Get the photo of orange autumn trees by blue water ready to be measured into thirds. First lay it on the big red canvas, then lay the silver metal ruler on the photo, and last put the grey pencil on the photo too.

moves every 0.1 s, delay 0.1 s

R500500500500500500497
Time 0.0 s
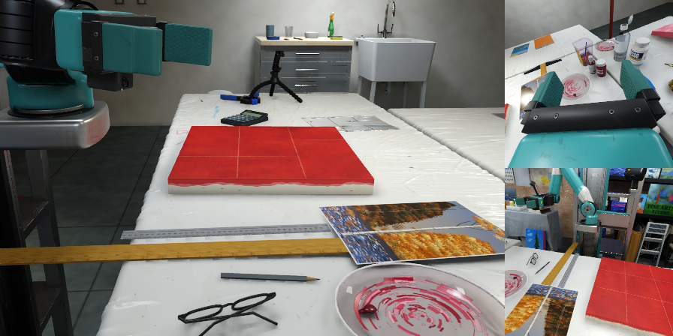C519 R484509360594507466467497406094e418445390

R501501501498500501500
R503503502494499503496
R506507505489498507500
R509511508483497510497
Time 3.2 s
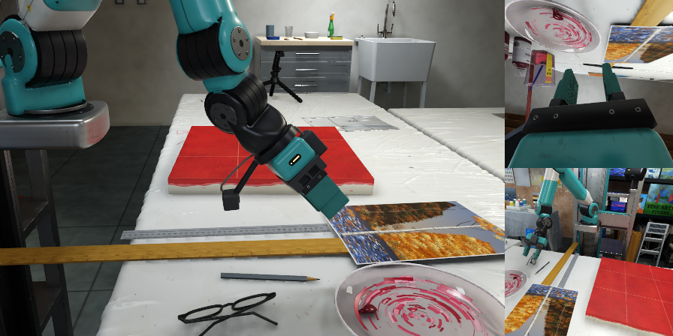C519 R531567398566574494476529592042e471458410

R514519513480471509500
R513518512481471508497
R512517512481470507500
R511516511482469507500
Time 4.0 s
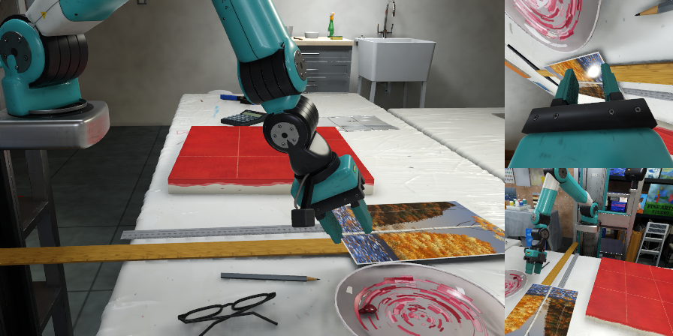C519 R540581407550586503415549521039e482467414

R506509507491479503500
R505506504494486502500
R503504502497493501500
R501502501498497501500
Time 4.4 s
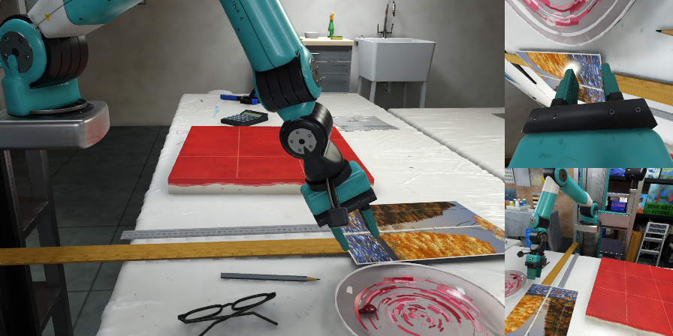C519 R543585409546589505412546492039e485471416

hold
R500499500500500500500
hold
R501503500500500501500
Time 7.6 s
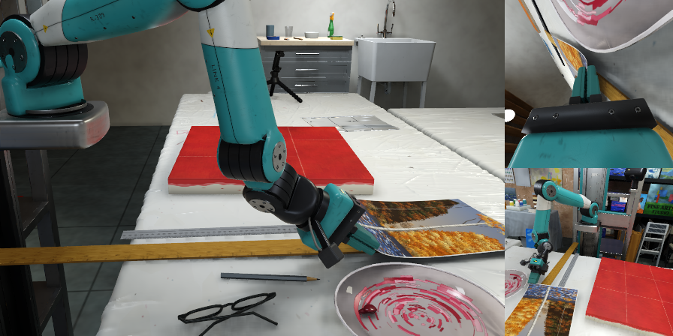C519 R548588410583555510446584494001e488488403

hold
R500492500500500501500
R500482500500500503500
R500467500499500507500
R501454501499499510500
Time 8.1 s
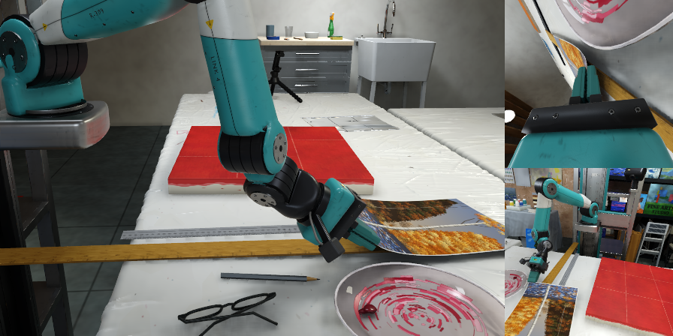C519 R548583410581557510443582494001e485480406

R501441500498500512500
R501435500498500514500
R501430500498500515500
R502430500498500515500
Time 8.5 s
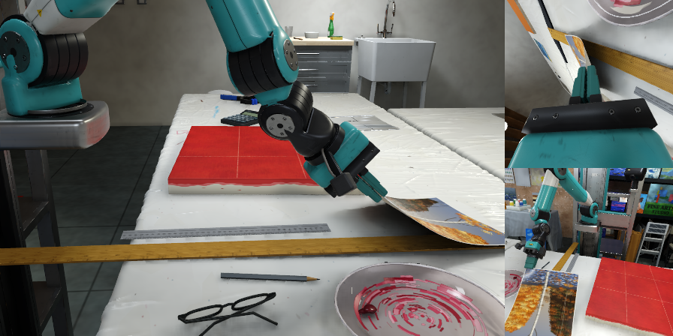C519 R549562411572568509432573492001e477461414

R502429500498500513500
R502429501498500511500
R502429500499500509500
R502430501499500507500
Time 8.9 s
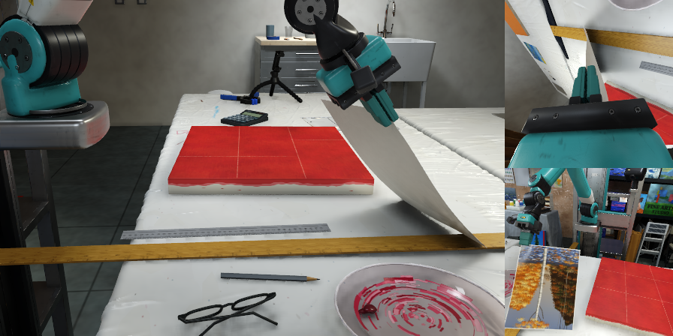C519 R549533411559581507420559490001e462445424

R500437506499500506500
R498445516500501505500
R495460530500501503500
R491475544500501502500
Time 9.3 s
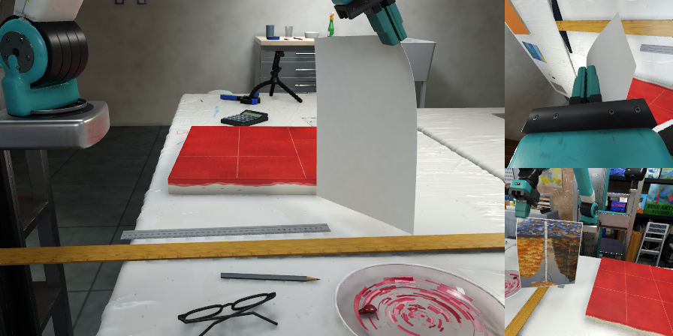C519 R549505415551586506415551491001e451437431

R487489557500502501500
R485497563500503500500
R484500569500502500500
R484501569500502501500
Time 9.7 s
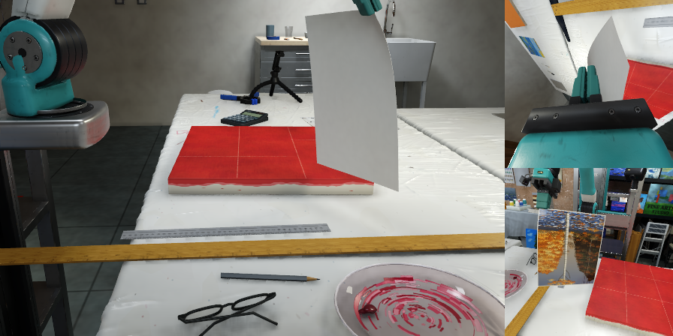C519 R545500436550586504414550493001e445434439

R483501568500502501500
R483501569500503500500
R484501569
R484501569500502500500
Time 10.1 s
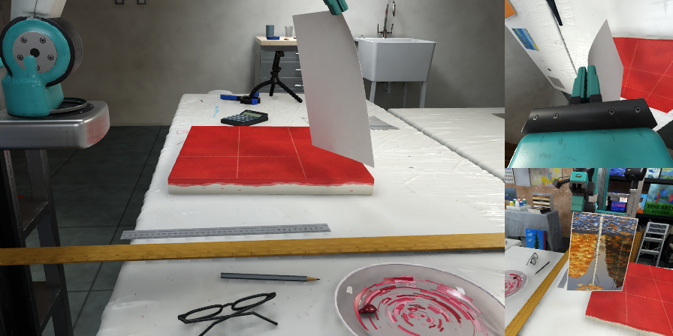C519 R537501468550586502414550496001e440432451

R484501568500502500500
R483501568501503500500
R483504564
R482507558500502500500
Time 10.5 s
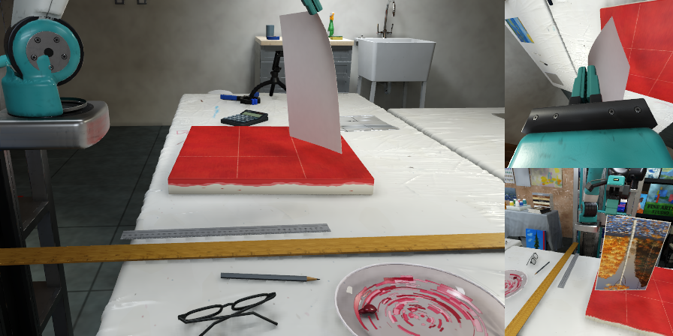C519 R531501496551586500414551500001e441435462

R478517547500502500500
R474526532
R467535517501500498500
R461540506500500497500
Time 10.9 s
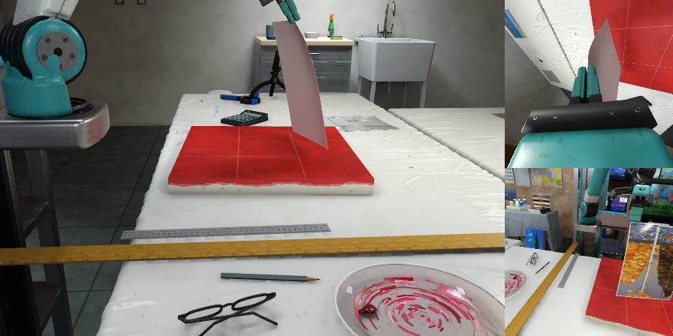C519 R523508513551586499414551501001e441437470

R454543500500500495500
R453543500500500494500
R453544499500500493500
R456546499500500493500
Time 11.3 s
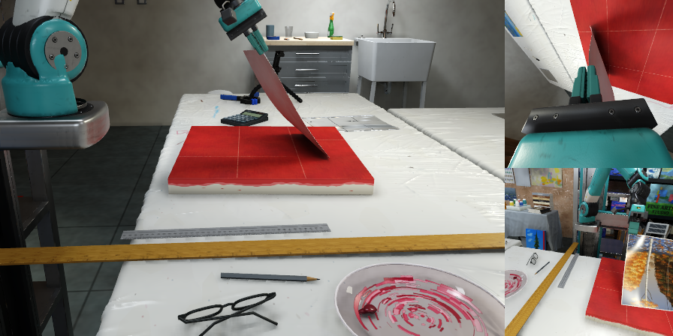C519 R502527515558582499418558501001e434437475

R459548499500500492500
R462550499500500491500
R465551499500500490500
R469551499500500491500
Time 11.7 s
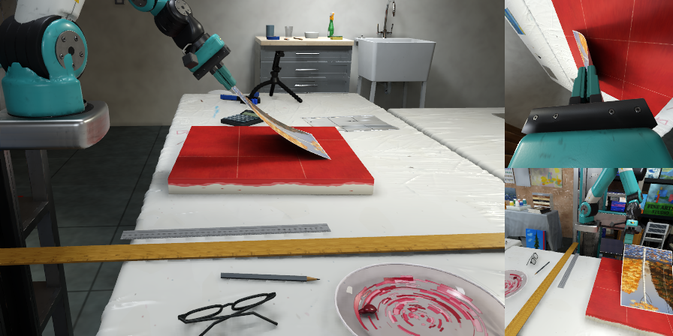C519 R487545515566575499425566501001e431442487

R476547500500500493500
R488527500500500496500
R496511500
hold
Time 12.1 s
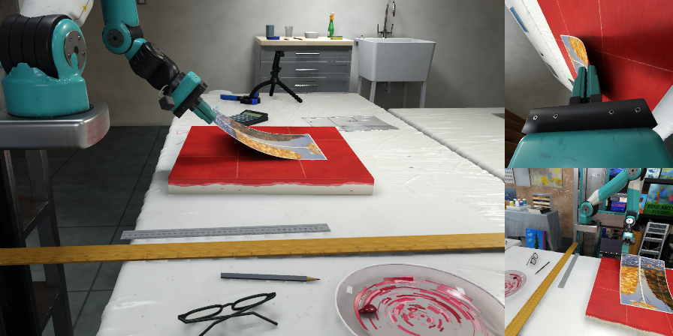C519 R478563515574568499432574501001e425458507

hold
hold
R500505500
R500511500
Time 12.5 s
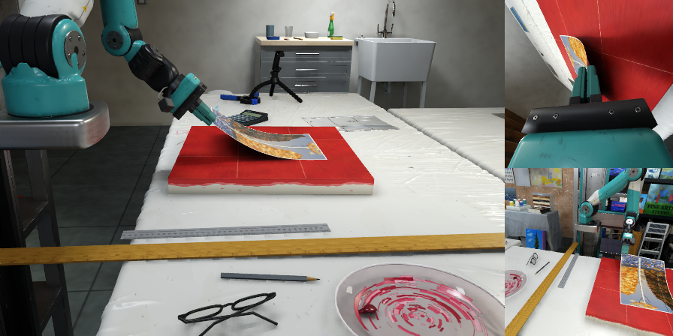C519 R478563514574568499432574501001e425458508

R501519500500500501500
R501526500
R501531500500500502500
R500531500
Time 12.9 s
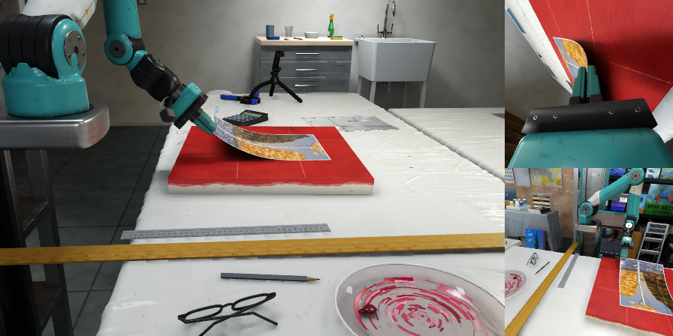C519 R478572515573569499432573501001e427467515

R500525500
R499519500
R499512500
R500507500
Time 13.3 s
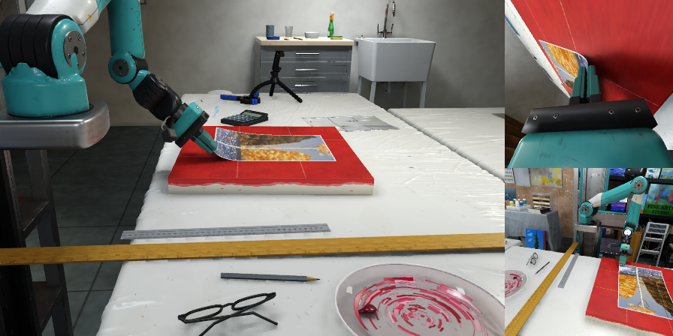C519 R478581514572569499431572501001e428475519

R500503500
hold
hold
R498499500500501500512
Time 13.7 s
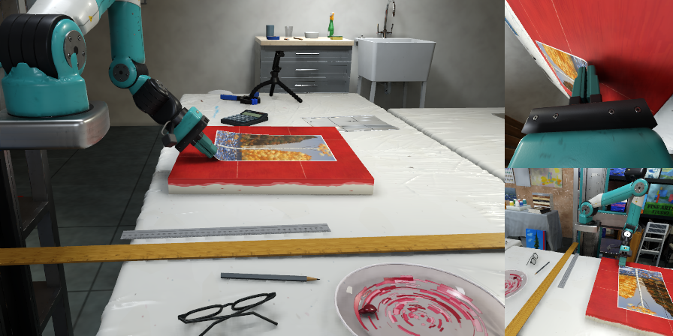C519 R478583515572569499431572501001e429476520

R496498500
R493497500500500500500
R492497499
R494497500
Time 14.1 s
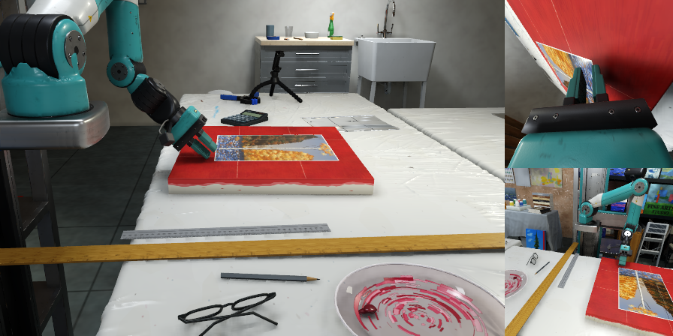C519 R476583515572569499431572501013e427476520

R498499500
hold
hold
R502494500502502501500
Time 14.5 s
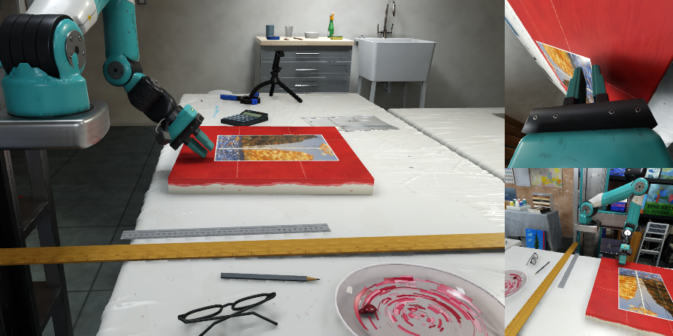C519 R475582514572569499431572501013e425475520

R506488499505505502508
R512483494510510503500
R519482486514514505511
R527483474517517506500
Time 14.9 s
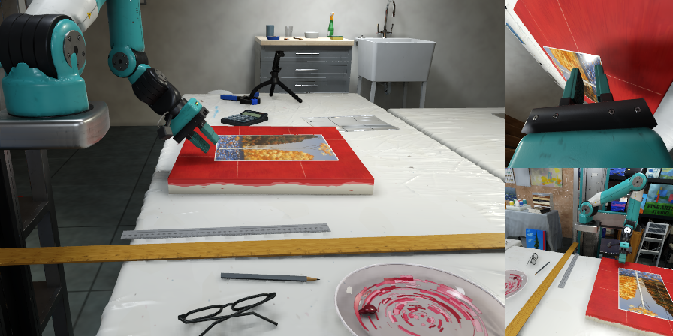C519 R478577513570572499429569515028e429470516

R534488462519520507507
R537495450519521507500
R538500442519521507507
R534502435518522507500
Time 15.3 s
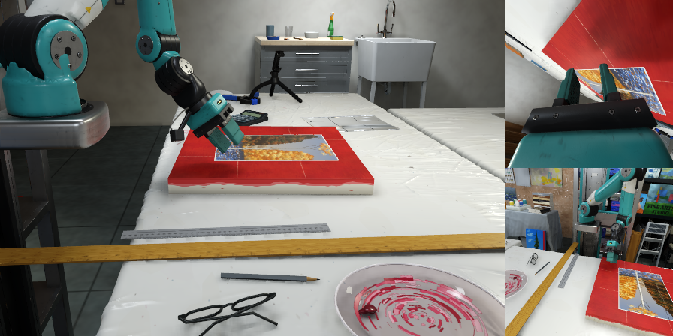C519 R492573495562578500433553552042e447460502

R531502429518523507506
R523502427517523507500
R517503427517524507500
R509508431516524508500
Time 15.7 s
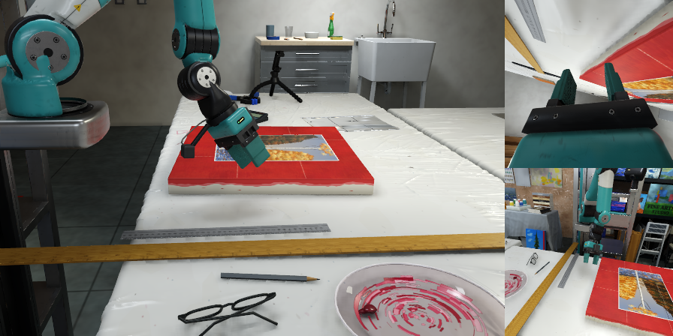C519 R504574462553584502455526585048e473454464

R502513440515523508500
R494519450513522507500
R489521464511519506500
R490520476508515505500
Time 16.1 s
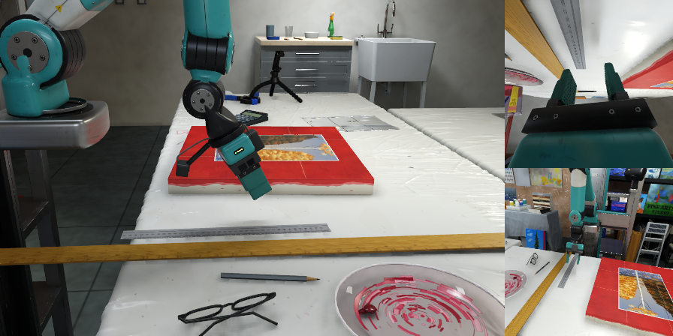C519 R503580443547588503480507598048e479457443

R493513486505509503500
R496507493
hold
R500500500500501500500
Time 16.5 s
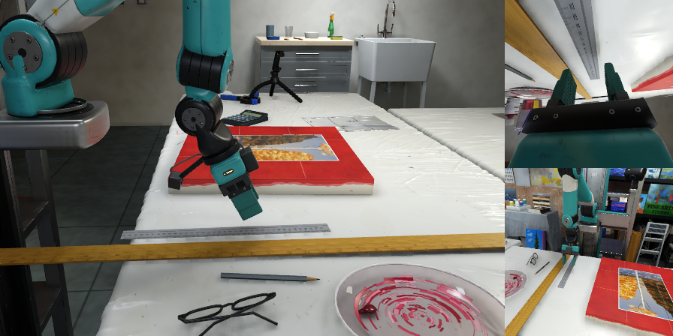C519 R500585438544590504491500600048e483462432

hold
R500500501500500500500
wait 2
R496505499
R492511499
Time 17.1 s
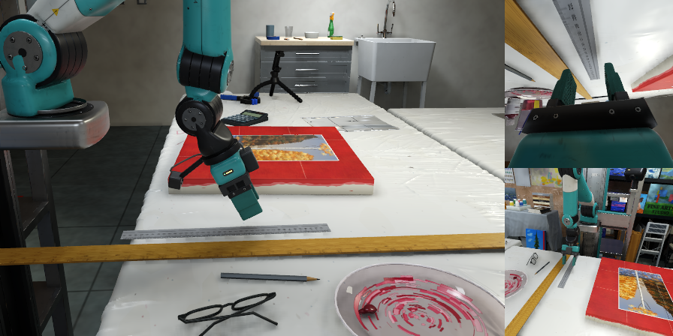C519 R500585438544590504491500600048e483462433

R490517500
R491520501
R494517500
R498511500
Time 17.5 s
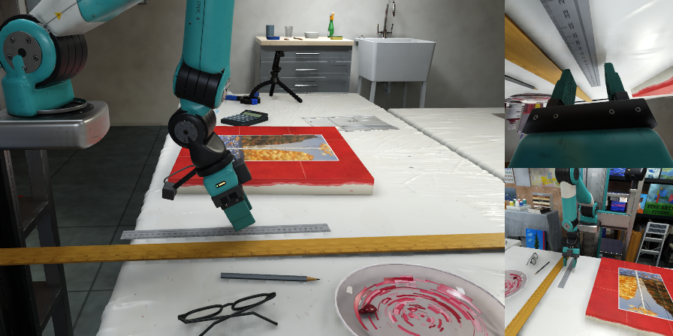C519 R496592438544590504491500600048e489472431

R500505500
R500502500
hold
R500501500500500500460
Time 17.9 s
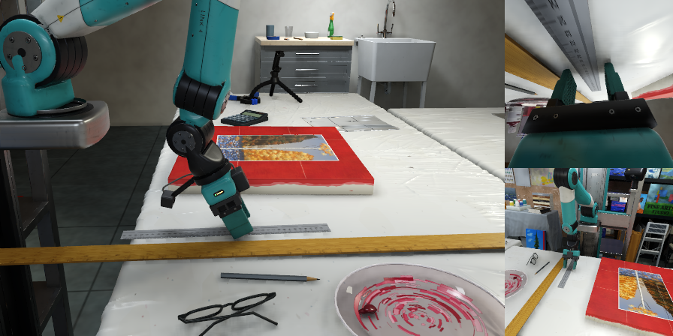C519 R496594438544590504491500600048e490473430

R500501500500500500460
R500501500500500500460
R500501500500500500490
R500501500500500500490
R500501500500500500490
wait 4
R501496500
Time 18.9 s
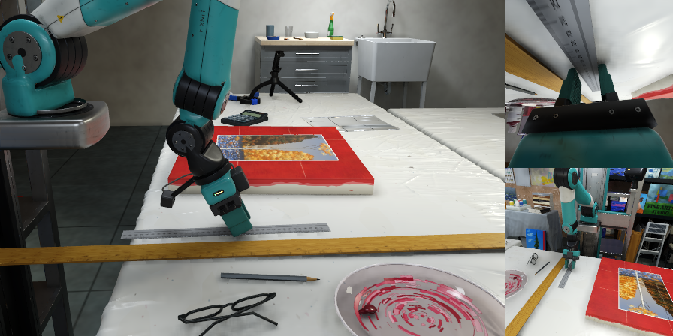C519 R496594438544590504491500600031e490473430

R503489500
R507476499
R512468499
R512470500
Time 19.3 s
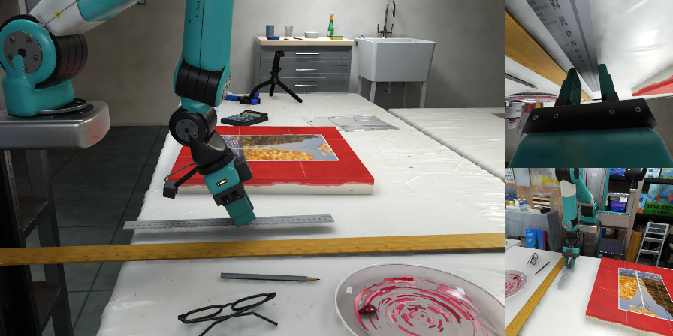C519 R498587437544590504491500600031e487467431

R510478500
R506487499
hold
hold
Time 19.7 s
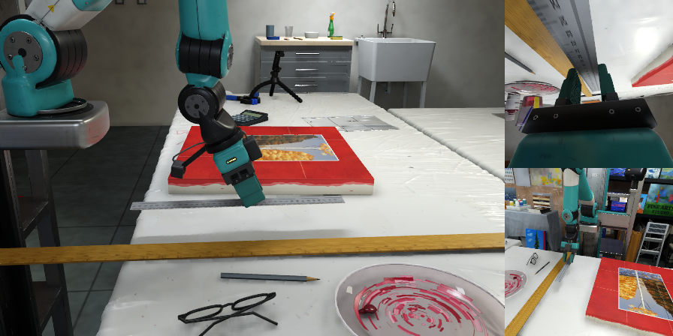C519 R502580437544590504491500600031e479457433

hold
R501498506
R502495514
R504491525500501500500
R506489534
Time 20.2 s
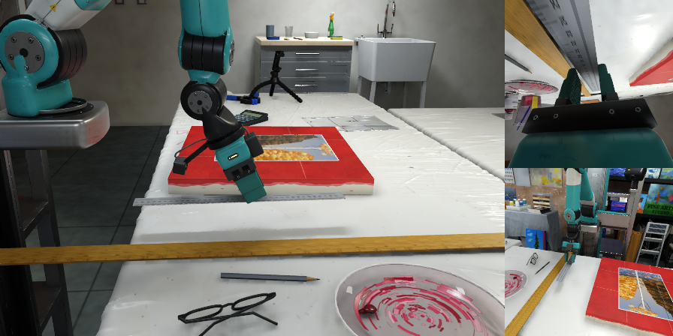C519 R502578441544590504491500600031e478456436

R508489544500501500500
R509490550
R510493554500501500500
R510497555500501500500
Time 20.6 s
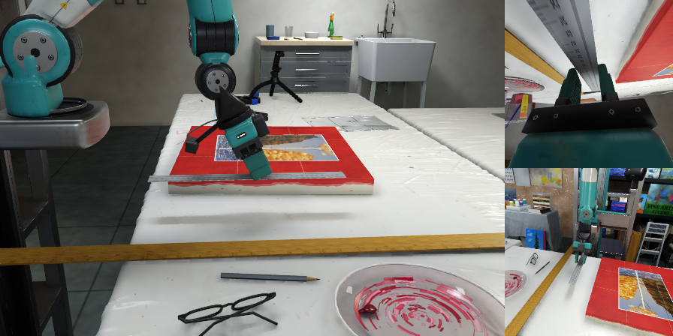C519 R507574462544590503493500600031e472452459

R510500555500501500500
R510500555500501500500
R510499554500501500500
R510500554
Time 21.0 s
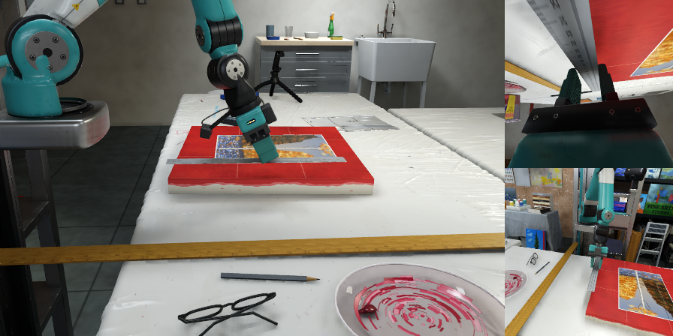C519 R511574485544590502495500600031e468455476

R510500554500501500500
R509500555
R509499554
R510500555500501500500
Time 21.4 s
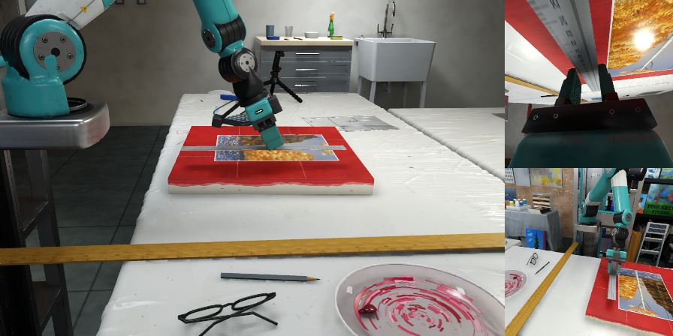C519 R515574508544590502496500600031e464460488

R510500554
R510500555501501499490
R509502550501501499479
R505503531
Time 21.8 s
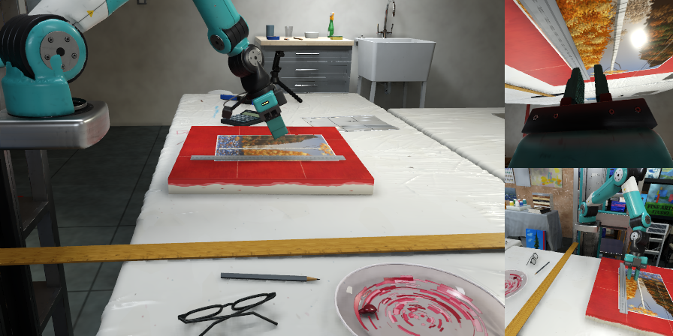C519 R519574528544590501498500600008e463466496

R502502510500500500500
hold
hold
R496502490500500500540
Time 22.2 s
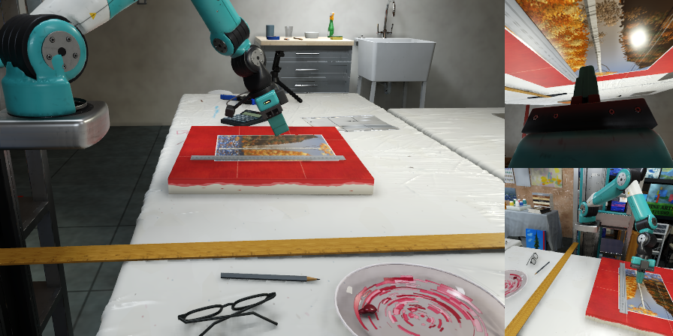C519 R520575533544590501498500600000e462470500

R493504480500500500540
R489507469500500499540
R487512464500500499524
R489516471500500499500
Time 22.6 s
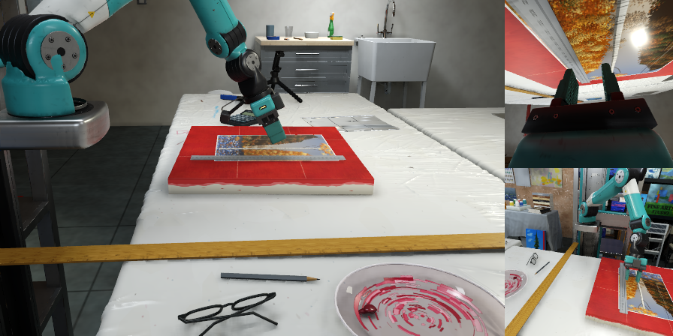C519 R516578522545589501498500600045e463467497

R493519481
R497516492
R499511497
R500506499
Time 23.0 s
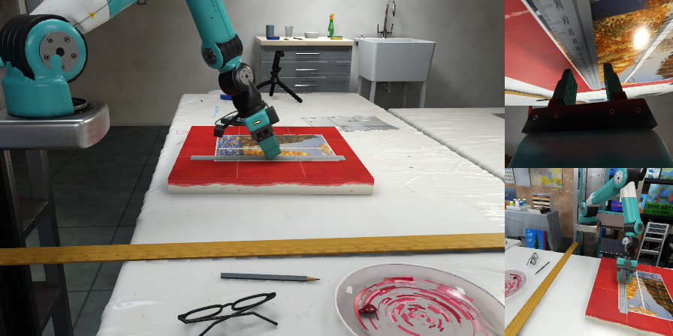C519 R514584517545589501498500600045e465469497

R500503500
hold
R500502500500500500460
R500502500500500500460
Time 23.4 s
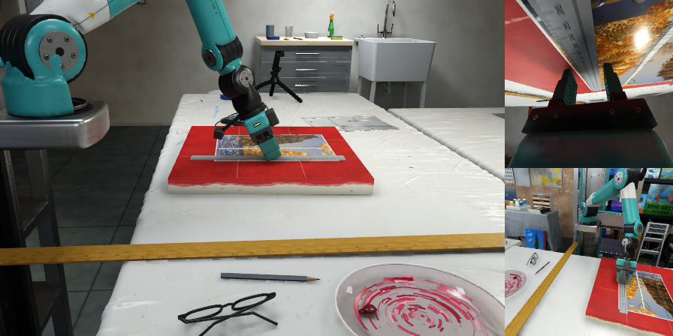C519 R514584517545589501498500600040e465470497

R500502500499500500460
hold
R500502500500500500500
hold
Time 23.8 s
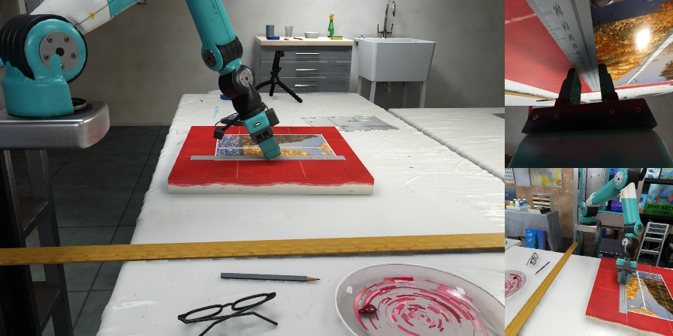C519 R514584517545589501498500600031e465470497

hold
R500497502
R501492503
R502487506
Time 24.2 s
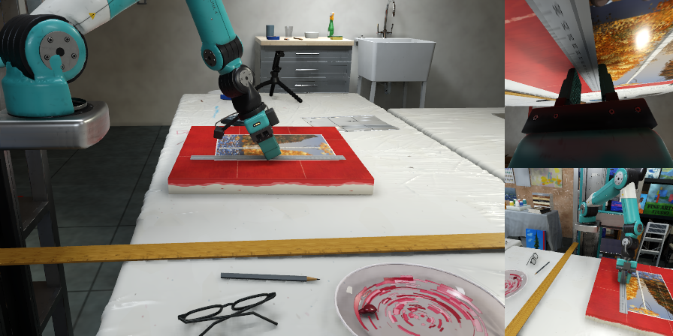C519 R514583517545589501498500600031e465469497

R502487507
R501491505
R501497502
hold
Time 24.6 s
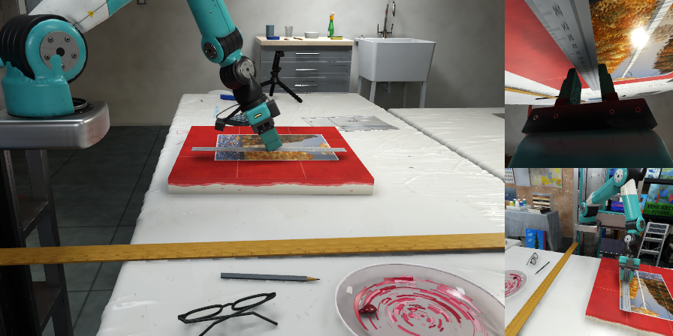C519 R515579519545589501498500600031e463467496

hold
hold
hold
R499501504500500501540
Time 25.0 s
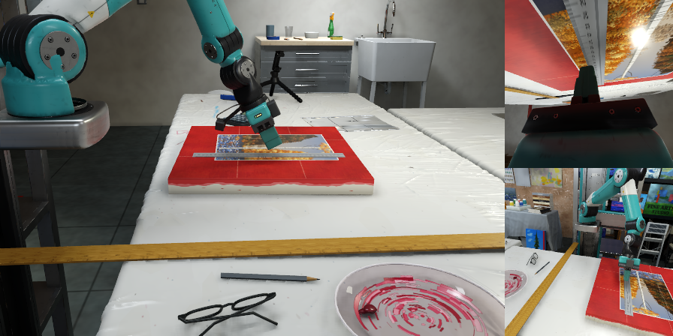C519 R515580519545589501498500600000e464467496

R498503508500501502540
R498506508500501501537
R499509506
R500510503
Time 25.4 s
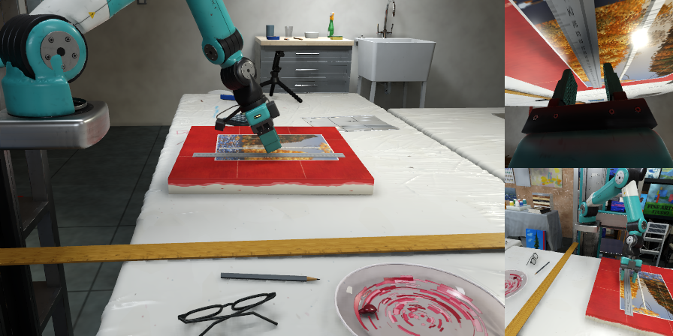C519 R515582522544590501499500600045e464469498

R500509502
R500506500
R500504500
R500502500
